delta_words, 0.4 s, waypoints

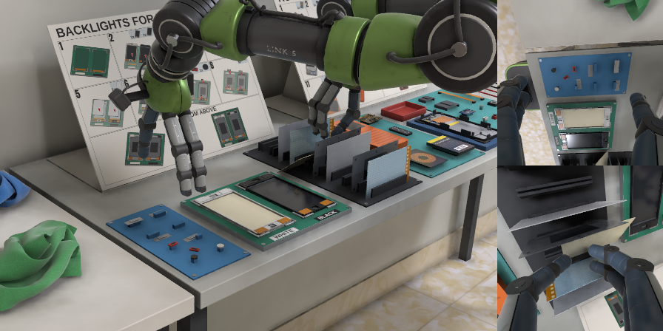R 164 495 1338, -28 94 -19, -76 -34 -55, 22, tips 0 -20 146, 12 19 147, -12 19 147. L -107 432 1005, 0 100 0, -56 1 83, 126, tips 0 75 145, 12 -74 147, -12 -74 147. Base. Camera 1366, 1 39 92, 100 -3 0

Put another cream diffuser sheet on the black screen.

R left 7 up 51 near 13 tipaway 7 ccw 9 tipright 4 close 9t500506499i500495499m500496499 L near 1 tipaway 0 B500500500
